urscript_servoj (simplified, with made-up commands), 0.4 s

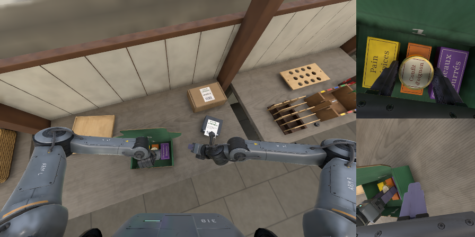R joints 61 53 -108 131 -24 -37 -34, 312 -72 140, 27 49 -83, -11 -84 -54, 0. L joints 60 37 -113 119 -60 -55 -11, 292 154 44, 26 2 -97, 7 -100 0, 63. Torso joints 773. Base. Head 0 69. Camera 216 0 840, 36 0 -93, 0 -100 0
right: servoj([1.0725, 0.9291, -1.8790, 2.2801, -0.4218, -0.6480, -0.6000])
right: rq_move(255)
left: servoj([1.0537, 0.6410, -1.9644, 2.0731, -1.0448, -0.9522, -0.1963])
left: rq_move(83)
set_torso([0.773])
set_base([0.000, 0.000, 0.0000])
set_head([-0.0007, 1.2001])

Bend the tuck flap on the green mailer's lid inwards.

right: servoj([1.1672, 0.8963, -1.8261, 2.3260, -0.5875, -0.6086, -0.4580])
left: servoj([1.0917, 0.6432, -1.9330, 2.1631, -1.2044, -0.9393, -0.0344])
set_base([0.000, 0.000, -0.0003])
